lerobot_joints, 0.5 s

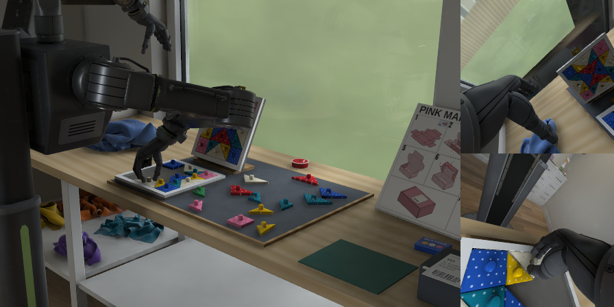R joints 75 23 -100 101 110 -64 -76, 336 19 40, -1 0 -100, -82 58 1, 19, tips 12 24 105, 20 55 106, 5 55 105, -9 34 52, -18 33 47. L joints 139 50 -121 108 91 -68 56, 529 210 364, 0 0 -100, -100 0 0, 81, tips 13 10 103, 18 -89 104, 3 -90 105, -11 -90 102, -24 -88 86. Torso joints 671. Base. Camera -681 -1322 624, 68 68 -29, 71 -71 0
{"right_j1.pos": 74.8, "right_j2.pos": 22.8, "right_j3.pos": -100.2, "right_j4.pos": 101.3, "right_j5.pos": 109.6, "right_j6.pos": -63.8, "right_j7.pos": -75.8, "right_grip.pos": 23, "right_thumb_x.pos": 12.4, "right_thumb_y.pos": 24.1, "right_thumb_z.pos": 104.5, "right_index_x.pos": 20.4, "right_index_y.pos": 55.1, "right_index_z.pos": 105.6, "right_middle_x.pos": 5.3, "right_middle_y.pos": 55.5, "right_middle_z.pos": 105.1, "right_ring_x.pos": -8.5, "right_ring_y.pos": 34.3, "right_ring_z.pos": 51.6, "right_little_x.pos": -17.7, "right_little_y.pos": 33.1, "right_little_z.pos": 46.6, "left_j1.pos": 139.3, "left_j2.pos": 49.9, "left_j3.pos": -120.5, "left_j4.pos": 108.3, "left_j5.pos": 91.1, "left_j6.pos": -67.6, "left_j7.pos": 56.1, "left_grip.pos": 100, "left_thumb_x.pos": 12.6, "left_thumb_y.pos": 10.3, "left_thumb_z.pos": 103.3, "left_index_x.pos": 17.7, "left_index_y.pos": -89.0, "left_index_z.pos": 104.3, "left_middle_x.pos": 3.3, "left_middle_y.pos": -89.5, "left_middle_z.pos": 105.2, "left_ring_x.pos": -10.5, "left_ring_y.pos": -90.1, "left_ring_z.pos": 102.1, "left_little_x.pos": -23.7, "left_little_y.pos": -87.9, "left_little_z.pos": 85.7, "t1.pos": 670.6, "forward.pos": 0.0, "left.pos": 0.0, "turn_left.pos": 0.0}

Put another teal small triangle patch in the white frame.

{"right_j1.pos": 78.7, "right_j2.pos": 30.4, "right_j3.pos": -98.5, "right_j4.pos": 104.9, "right_j5.pos": 113.5, "right_j6.pos": -66.2, "right_j7.pos": -76.5, "right_grip.pos": 27, "right_thumb_x.pos": 12.5, "right_thumb_y.pos": 22.9, "right_thumb_z.pos": 104.6, "right_index_x.pos": 20.4, "right_index_y.pos": 55.9, "right_index_z.pos": 105.5, "right_middle_x.pos": 5.3, "right_middle_y.pos": 56.7, "right_middle_z.pos": 105.1, "right_ring_x.pos": -8.5, "right_ring_y.pos": 34.4, "right_ring_z.pos": 54.8, "right_little_x.pos": -18.1, "right_little_y.pos": 33.1, "right_little_z.pos": 47.8, "left_j1.pos": 139.3, "left_j2.pos": 49.8, "left_j3.pos": -120.5, "left_j4.pos": 108.2, "left_j5.pos": 91.2, "left_j6.pos": -67.6, "left_j7.pos": 56.1, "left_grip.pos": 100, "left_thumb_x.pos": 12.6, "left_thumb_y.pos": 10.3, "left_thumb_z.pos": 103.3, "left_index_x.pos": 17.7, "left_index_y.pos": -89.0, "left_index_z.pos": 104.3, "left_middle_x.pos": 3.3, "left_middle_y.pos": -89.5, "left_middle_z.pos": 105.2, "left_ring_x.pos": -10.5, "left_ring_y.pos": -90.1, "left_ring_z.pos": 102.1, "left_little_x.pos": -23.7, "left_little_y.pos": -87.9, "left_little_z.pos": 85.7, "t1.pos": 670.2, "forward.pos": -0.2, "left.pos": 0.1, "turn_left.pos": 0.0}
